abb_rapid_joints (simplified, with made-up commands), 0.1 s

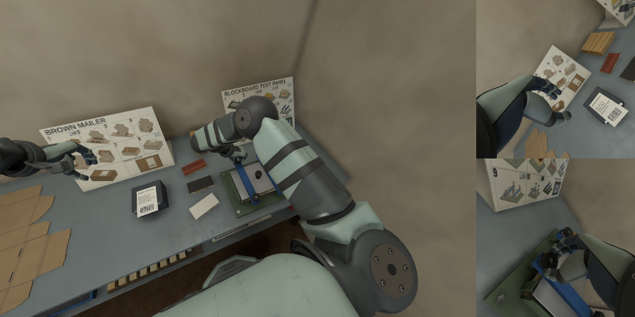R joints 111 -6 30 78 71 -22 68, 527 -195 105, 1 1 -100, 6 -100 -1, 26, tips 9 21 104, 21 61 105, 4 59 105, -8 36 47. L joints 161 47 36 118 50 -10 -34, 484 244 349, 1 0 -100, -99 17 -1, 36, tips 12 -15 104, 20 -63 105, 6 -63 105, -8 -34 55. Torso joints 818. Base. Head -23 53. Camera 124 -28 694, 56 -24 -80, -39 -92 0
T_ROB_R: MoveAbsJ [110.6,-5.9,30.2,78.0,70.6,-22.0,68.4], v10, fine, tool0;
T_ROB_R: g_MoveTo 26.4;
T_ROB_R: Set_thumb [9.3,20.8,104.0];
T_ROB_R: Set_index [20.9,60.6,105.4];
T_ROB_R: Set_middle [4.4,59.1,105.4];
T_ROB_R: Set_ring [-8.4,35.8,47.1];
T_ROB_L: MoveAbsJ [161.1,46.6,36.3,118.2,50.4,-10.4,-33.7], v10, fine, tool0;
T_ROB_L: g_MoveTo 35.6;
T_ROB_L: Set_thumb [12.3,-15.2,104.3];
T_ROB_L: Set_index [20.2,-63.2,105.3];
T_ROB_L: Set_middle [5.6,-63.5,105.4];
T_ROB_L: Set_ring [-8.3,-34.0,55.0];
Set_torso [818.4];
Set_base [0.0,0.0,0.0];
Set_head [-22.8,52.6];

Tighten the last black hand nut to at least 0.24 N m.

T_ROB_R: MoveAbsJ [110.8,-6.1,30.1,77.9,70.4,-22.3,67.3], v20, fine, tool0;
T_ROB_R: g_MoveTo 26.3;
T_ROB_R: Set_thumb [9.3,20.0,104.0];
T_ROB_R: Set_index [20.7,59.6,105.2];
T_ROB_R: Set_middle [4.5,58.0,105.0];
T_ROB_R: Set_ring [-8.4,35.0,47.3];
T_ROB_L: MoveAbsJ [161.0,46.6,36.3,118.1,50.3,-10.4,-33.8], v10, fine, tool0;
T_ROB_L: g_MoveTo 35.3;
T_ROB_L: Set_thumb [12.2,-15.4,104.2];
T_ROB_L: Set_middle [5.5,-63.7,105.3];
T_ROB_L: Set_ring [-8.3,-34.1,54.6];
